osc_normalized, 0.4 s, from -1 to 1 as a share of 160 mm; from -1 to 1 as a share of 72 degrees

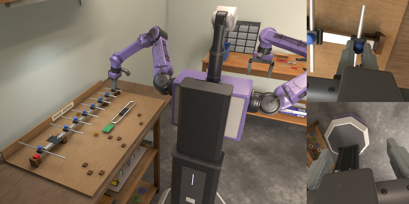R 381 -188 300, 0 0 -100, 0 -100 0, 94. L 271 695 96, 0 21 -98, 100 1 0, 16. Base. Camera -956 -151 859, 78 35 -52, 40 -91 -1

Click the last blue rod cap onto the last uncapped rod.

[0.000, -0.002, 0.000, 0.000, 0.000, 0.000, -1.00, 0.000, 0.007, -0.086, 0.000, 0.000, 0.000, 1.00, 0.000, 0.000, 0.000]
